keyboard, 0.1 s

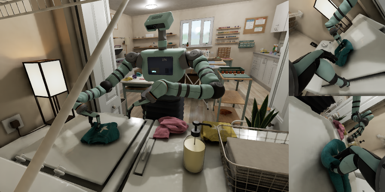R -299 433 682, 13 95 -28, 98 -18 -13, 4, tips 11 28 105, 20 45 105, 2 45 106. L -61 363 660, -21 97 -13, 97 23 10, 66, tips 13 0 105, 17 -79 105, 3 -79 105. Base. Camera 470, -2 35 94, 100 6 0

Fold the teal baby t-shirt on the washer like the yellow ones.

R> a1 z31 thumb 0 -5 -1 index -1 5 -1 middle 1 4 -1
